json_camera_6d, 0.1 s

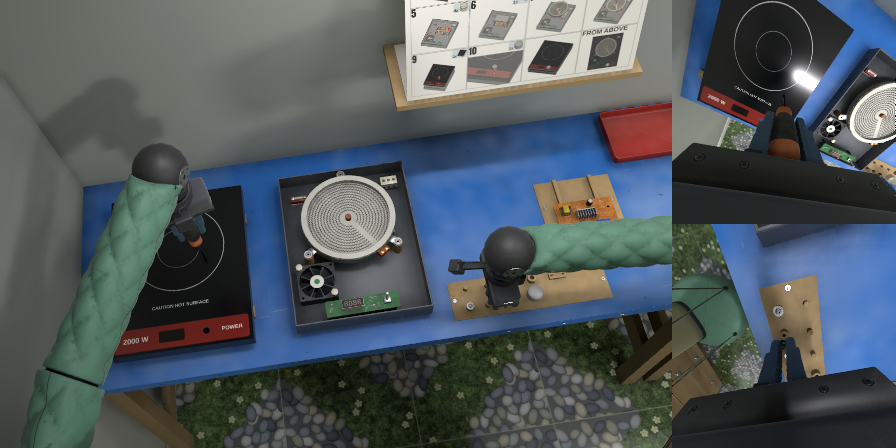R 313 144 1440, 5 46 89, -15 -87 46, 8. L -268 11 1327, 5 46 89, 91 -38 15, 29. Base. Camera 1415, -5 -46 -89
{"right": {"position": [0.313, 0.144, 1.440], "rotation": [-0.987, 0.157, -0.021, -0.149, -0.874, 0.462], "gripper": 0.008}, "left": {"position": [-0.268, 0.011, 1.327], "rotation": [-0.402, -0.804, 0.438, 0.915, -0.377, 0.147], "gripper": 0.029}, "base": [0.000, 0.000, 0.000]}

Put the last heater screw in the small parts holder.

{"right": {"position": [0.315, 0.149, 1.452], "rotation": [-0.987, 0.157, -0.021, -0.149, -0.874, 0.462], "gripper": 0.006}, "left": {"position": [-0.268, 0.011, 1.327], "rotation": [-0.402, -0.804, 0.438, 0.915, -0.376, 0.148], "gripper": 0.000}, "base": [0.000, 0.000, 0.000]}
